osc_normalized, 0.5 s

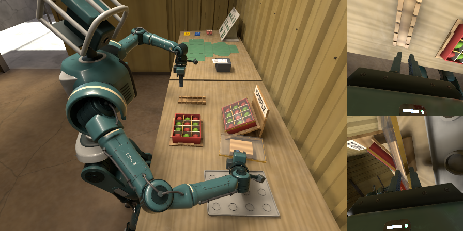R 563 -229 51, 35 84 -42, -17 -38 -91, 24. L 419 297 140, -1 -1 -100, -24 -97 1, 20. Base. Camera 224 -758 746, 10 78 -62, 99 -16 -4

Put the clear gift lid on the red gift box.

[-0.002, -0.007, 0.249, -0.003, -0.002, 0.003, 0.80, 0.000, 0.000, 0.000, 0.000, 0.000, 0.000, 0.64, 0.000, 0.000, 0.000]
